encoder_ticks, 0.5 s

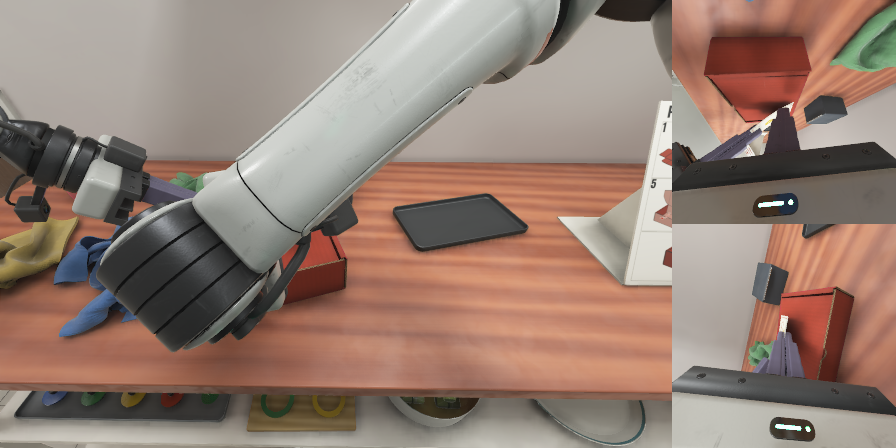R joints 130 2 -112 119 -108 87 31, 471 -21 132, 80 -17 -57, -58 0 -81, 0. L joints 96 46 -88 93 -58 56 -38, 532 54 126, 14 -73 -67, 98 19 0, 0. Torso joints 254. Base. Camera 152 -23 393, 74 -21 -64, -28 -96 0
3531,2073,778,3406,817,3036,2406,0,3143,2567,1048,3107,1390,2686,1611,0,254,0,0,2048

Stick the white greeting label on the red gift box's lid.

3492,2035,749,3434,781,3048,2485,0,3159,2493,1018,3099,1365,2634,1670,0,255,0,0,2048
